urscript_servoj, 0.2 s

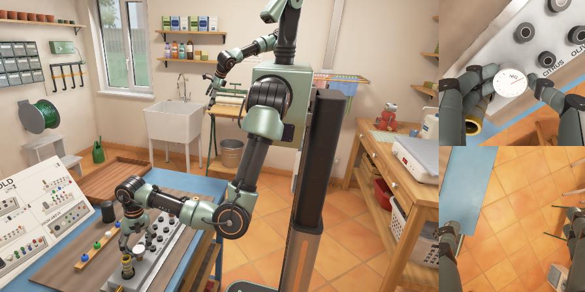R joints 1 119 137 -95 61 -59, 433 -369 444, 41 -15 -90, 32 -90 29, 126, tips 0 -75 146, 12 74 147, -12 74 147. L joints 4 22 95 22 -99 47, 436 355 87, 0 0 -100, -71 -71 0, 33, tips 0 26 145, 12 -24 146, -12 -26 146. Torso joints 907. Base. Camera 14 901 745, 25 -89 -39, -96 -28 3
servoj([0.0230, 2.0742, 2.3939, -1.6565, 1.0583, -1.0211]) # right
rq_move(0) # right
set_thumb([0.000, -0.075, 0.146]) # right
set_index([0.012, 0.074, 0.147]) # right
set_middle([-0.012, 0.074, 0.147]) # right
servoj([0.0631, 0.3803, 1.6664, 0.3884, -1.7241, 0.8229]) # left
rq_move(188) # left
set_thumb([0.000, 0.026, 0.145]) # left
set_index([0.012, -0.024, 0.146]) # left
set_middle([-0.012, -0.026, 0.146]) # left
set_torso([0.907])
set_base([0.000, 0.000, 0.0000])

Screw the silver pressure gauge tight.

servoj([0.0223, 2.0777, 2.3946, -1.6555, 1.0555, -1.0196]) # right
servoj([0.0580, 0.3883, 1.6699, 0.4007, -1.7182, 0.3458]) # left
rq_move(217) # left
set_thumb([0.000, 0.010, 0.140]) # left
set_index([0.012, -0.012, 0.142]) # left
set_middle([-0.012, -0.014, 0.143]) # left
set_base([0.000, 0.000, 0.0001])
